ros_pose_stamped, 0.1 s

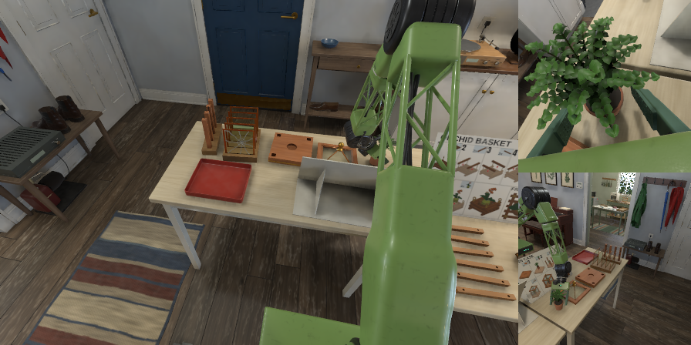R 905 -180 827, 37 -63 -69, -87 -50 0, 84. Base. Camera 19 209 1557, 68 13 -73, 18 -98 0
pose: {position: {x: 0.9051, y: -0.1799, z: 0.8269}, orientation: {x: 0.795, y: -0.459, z: 0.344, w: 0.198}}
gripper: {position: 0.0844}
base: {forward: 0.0000, left: 0.0000, turn_left: 0.000}

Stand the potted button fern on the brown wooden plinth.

pose: {position: {x: 0.9050, y: -0.1794, z: 0.8263}, orientation: {x: 0.795, y: -0.458, z: 0.344, w: 0.198}}
gripper: {position: 0.0454}
